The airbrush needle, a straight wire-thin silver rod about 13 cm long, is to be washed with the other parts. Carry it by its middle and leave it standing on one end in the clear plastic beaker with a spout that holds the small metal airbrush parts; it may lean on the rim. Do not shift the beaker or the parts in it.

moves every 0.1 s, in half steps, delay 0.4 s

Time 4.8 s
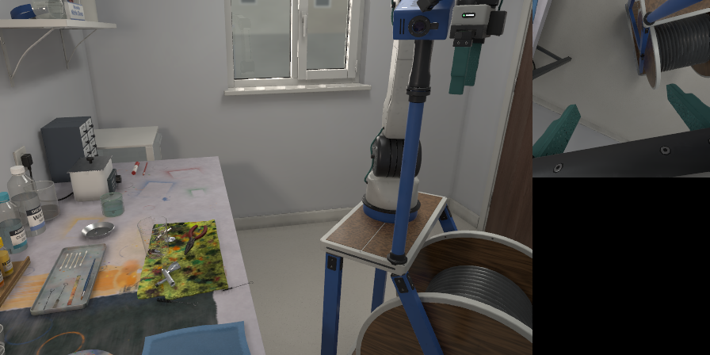C520 R584522422500600500556500583110

hold
R485502503500496500500
R461506508498490498494
R436512513498484498500
R416518519498478498496
R401524522499474496500
R393526524497472495496
R389530521497470495500
R389532523499470496496
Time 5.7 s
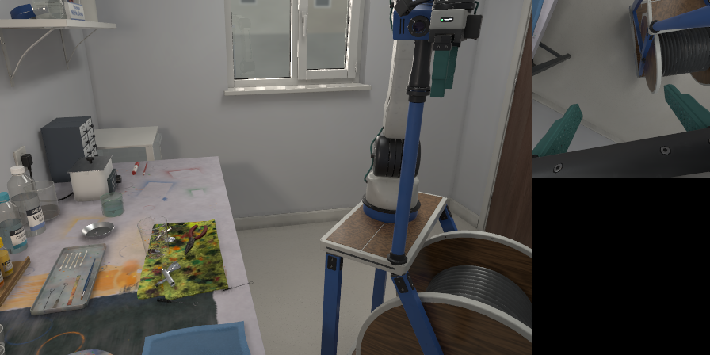C520 R571525424502600499546500589100

R389536523499470496500
R391538524499470496496
R391540524500470498500
R393542524501470496496
R395544524501472496500
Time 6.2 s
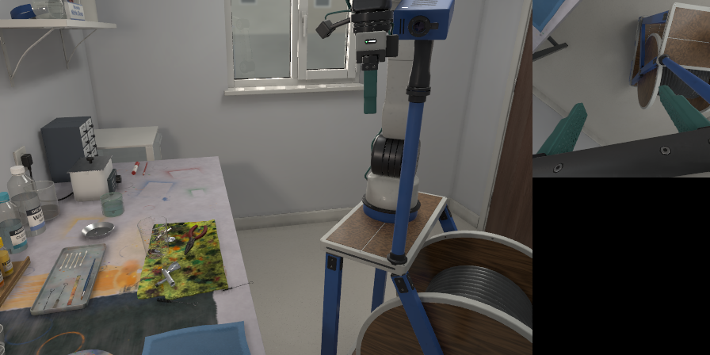C520 R544532430508600498522500598092

R395546524501472496495
R395548524501470496500
R395552523501470496496
R397554523501470496500
R399556523501470496496
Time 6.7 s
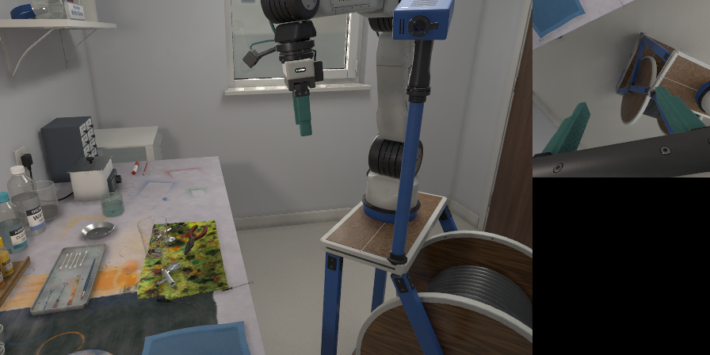C520 R511545437513599501491500600079

R401558524503470497500
R401560524503470497496
R401562522503470497500
R403564522503470497496
R405568523503472497500
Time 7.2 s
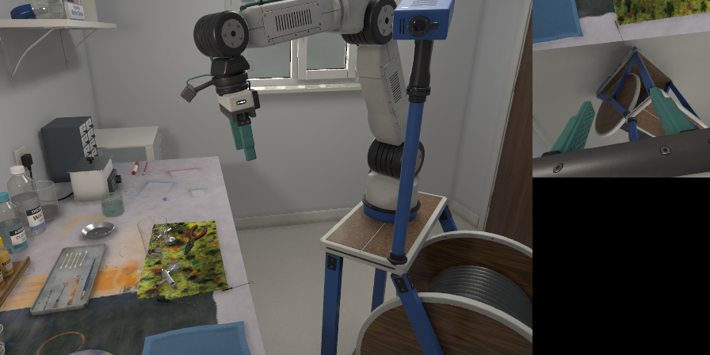C520 R485558442517598506466500594071

R405570523503472497495
R409572522503470497500
R411576522505470497496
R414580520505470497500
R418584519505470497496
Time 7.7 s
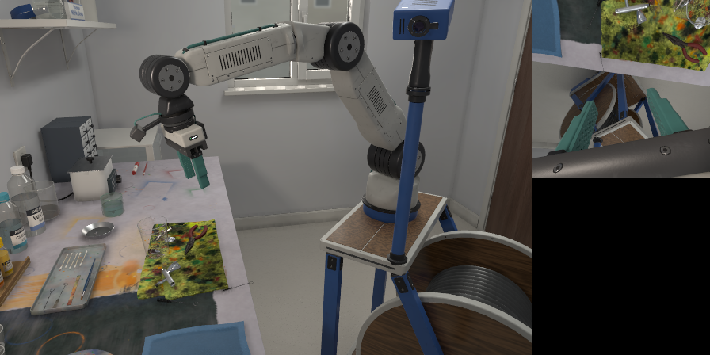C520 R455578449519597514439500579058

R422588518504472499500
R427594517504472499497
R442590514504474499500
R457582511502478498500
R472566506502486500500
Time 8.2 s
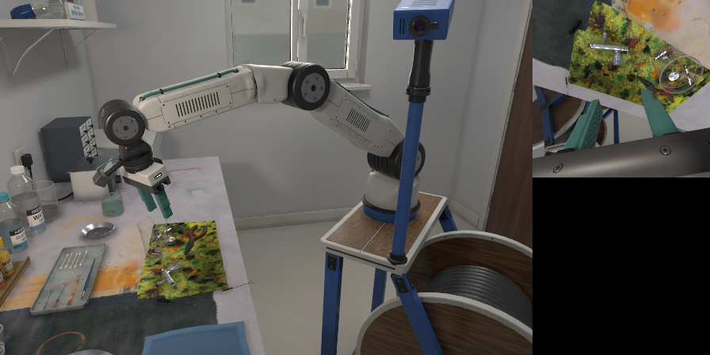C520 R434598454517596522420500560050

R487552505
R496530501
R498512500
hold
hold
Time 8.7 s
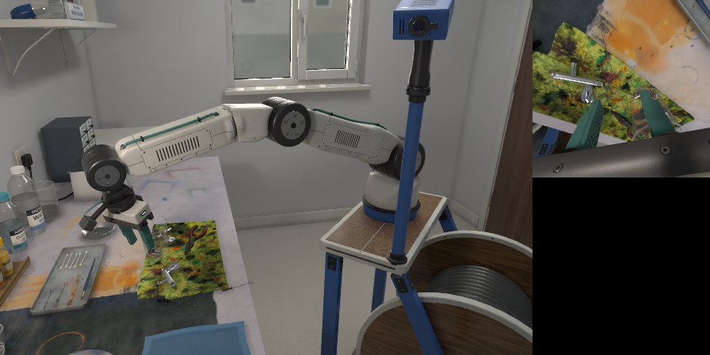C520 R421620457514595528410500544047

hold
R502502500500500498461
R509518498507502495500
R516536493514504493500
R516548491516504491500
R511550494514502493500
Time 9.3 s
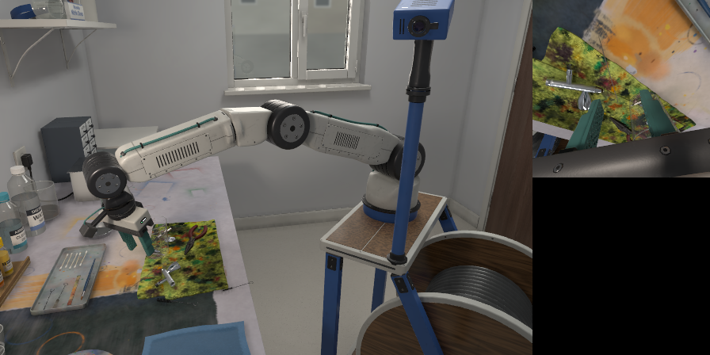C520 R421623457514595528410500544047

R509542498509502496500
R504528499
hold
R500504500
hold
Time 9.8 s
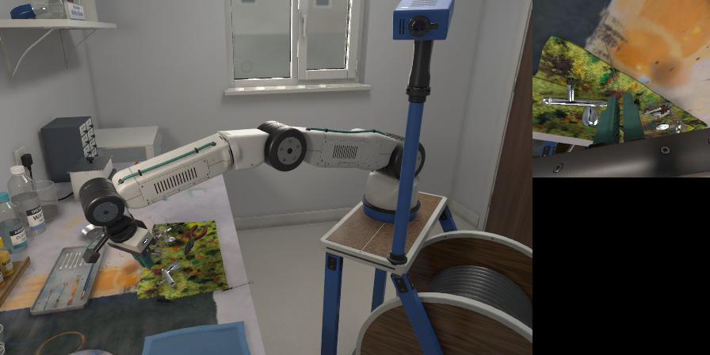C520 R424635455521590539412500547006

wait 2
R500502502
R498506502
R498508500
R500508500
R500508500
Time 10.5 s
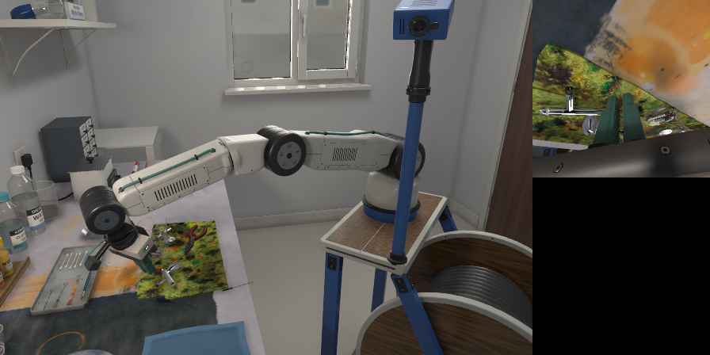C520 R424636455521590539412500547006

R500508500
R500500500
hold
hold
hold
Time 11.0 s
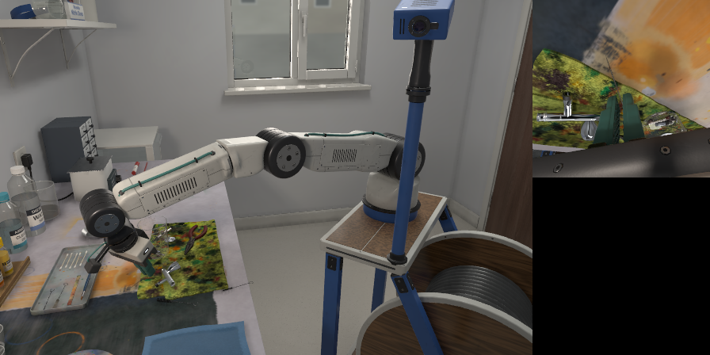C520 R424638455521590539412500547006

hold
hold
hold
R500502500
hold
hold
hold
R500504500500500500495
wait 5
R500502500
R502494500
R502484500
R500474500
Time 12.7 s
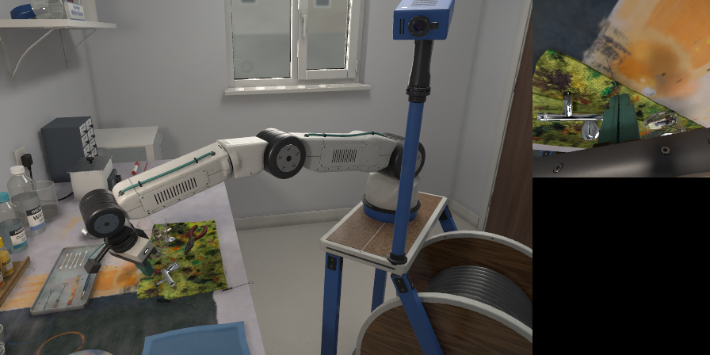C520 R424638455521590539412500547000

R500472500
R500480500
hold
hold
hold
R502480500
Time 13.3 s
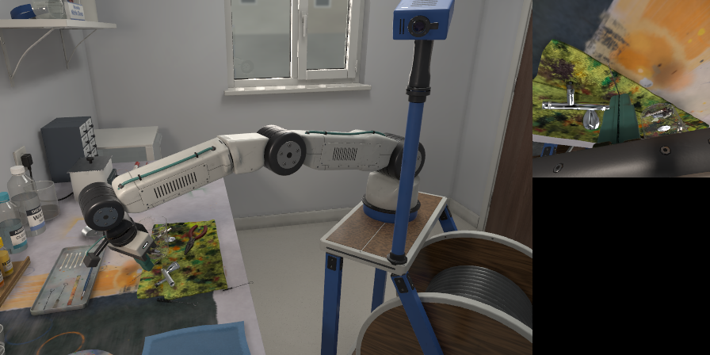C520 R424633455521590539412500547000

R502456500498500500500
R502430500493500503500
R501416504491500504500
R500404510491500506500
R496408518489500506500
R492410529489500506500
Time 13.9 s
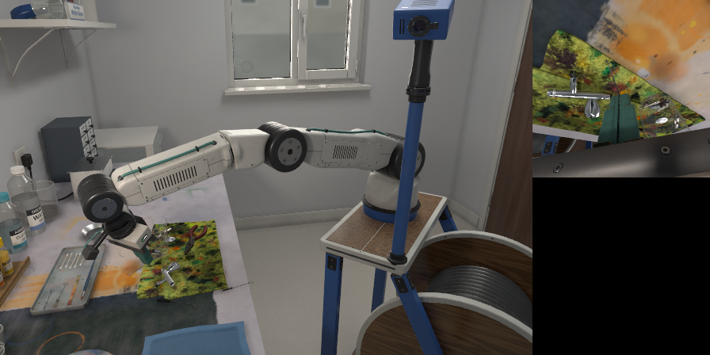C520 R425628455521590538412500547000

R485418542489500506500
R480444555489500506500
R477472560491500506500
R482504545493500505500
R491520523495500503500
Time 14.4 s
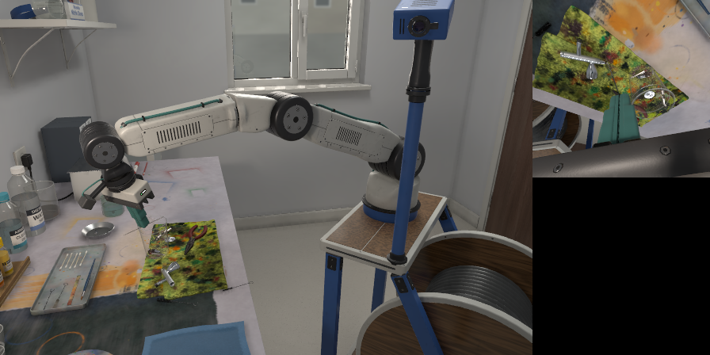C520 R423601460515595528412500547000

R496518507
hold
hold
hold
R500504500493500505500
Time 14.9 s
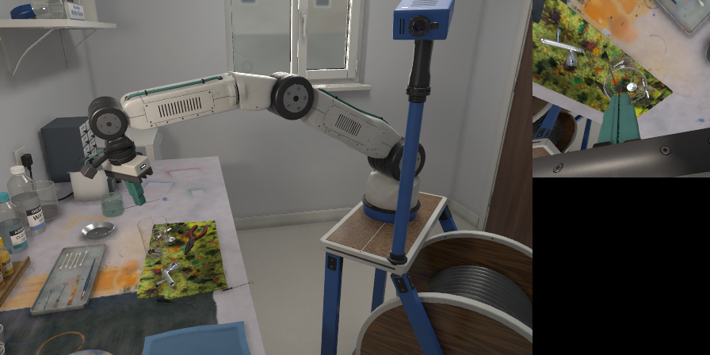C520 R419598471512597521412500547000

R498508500483500511500
R498506500477500513500
R500510500472500515500
R502512502470500516500
R501514504470500516500
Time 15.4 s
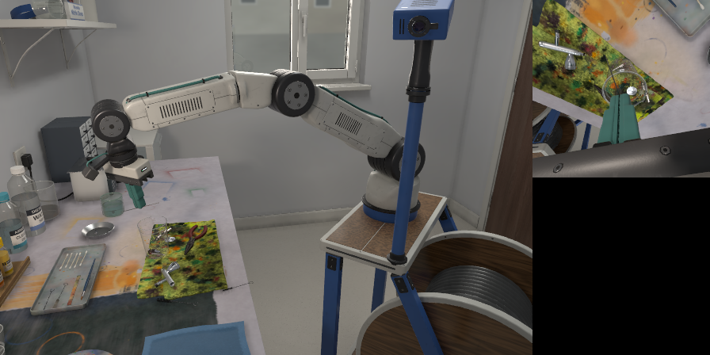C520 R418600471508598515412500547000

R501516504470500516500
R503516505470500518500
R504516509468500518500
R504516509468500516500
R506518511470500516500
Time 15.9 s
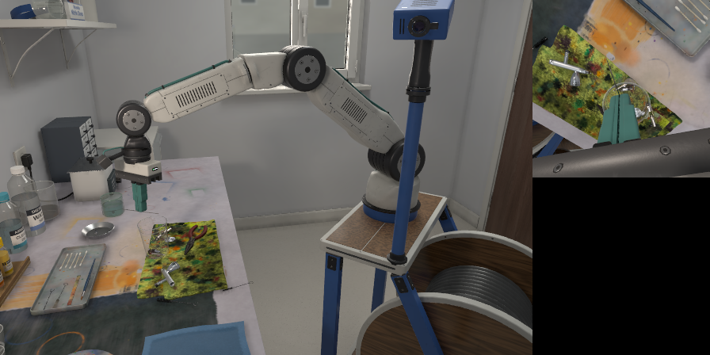C520 R418604472494599488412500547000

R506520509470500518500
R506522511470500518500
R507524514472500515500
R504534509481500510500
R500544502491500504500
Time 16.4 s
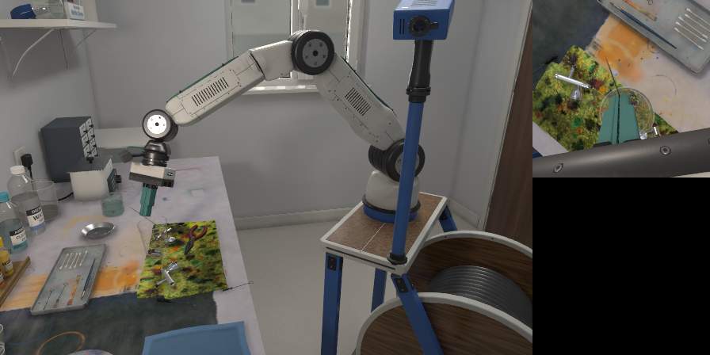C520 R420608474480590462412500547000

R500544498
R500536500
R500524500
R500514500
hold
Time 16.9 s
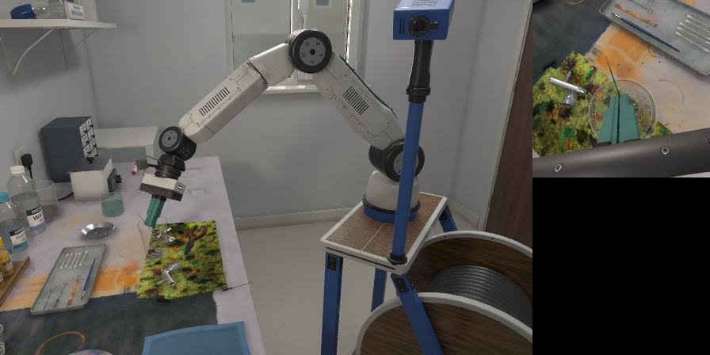C520 R420619476472580447412500547000

hold
hold
R500500500500500500509
hold
hold
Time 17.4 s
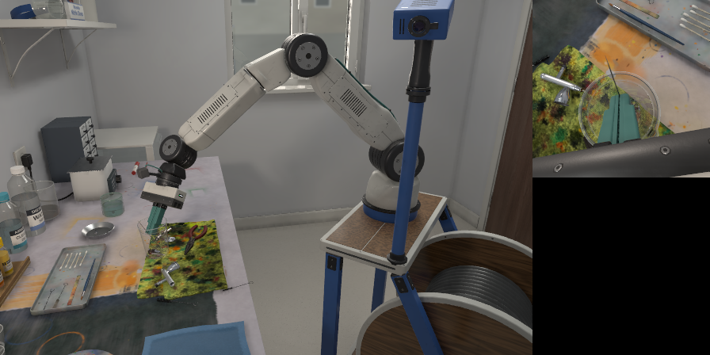C520 R420623476472580447412500547000

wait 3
R502494500
R505482505
R506466509
R507454514
R508440518
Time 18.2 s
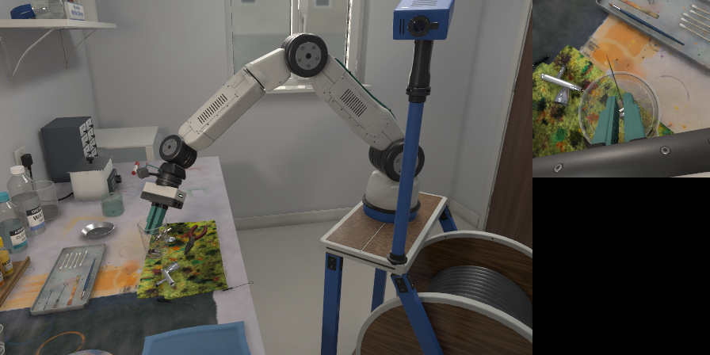C520 R420623476472580447412500547008

R512428521
R511420523500500500540
R511420523500500500540
R512430519500500500540
R511442517500500500540
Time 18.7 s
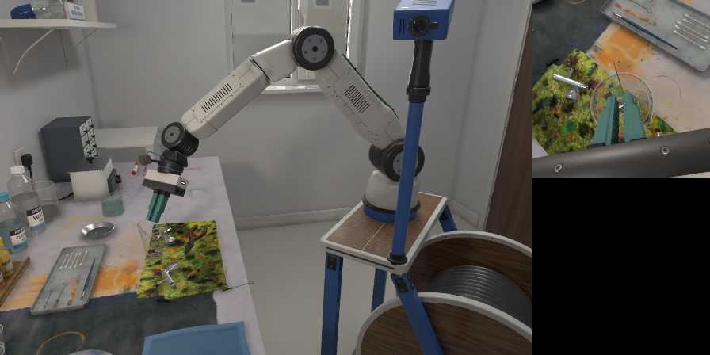C520 R422610480472580447412500547008

R506462511500500500540
R501482504500500500522
hold
R500500500
hold
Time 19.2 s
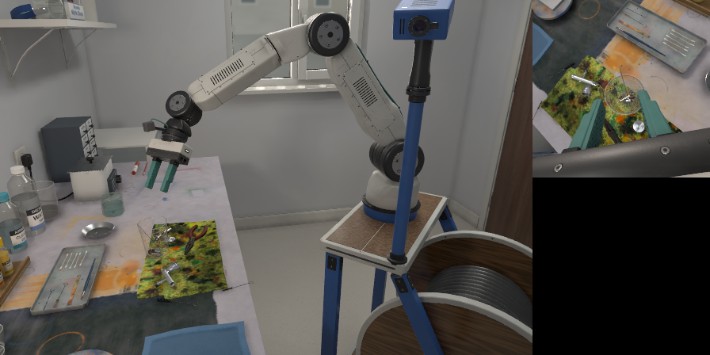C520 R425593485472580447412500547048

hold
hold
hold
hold
hold
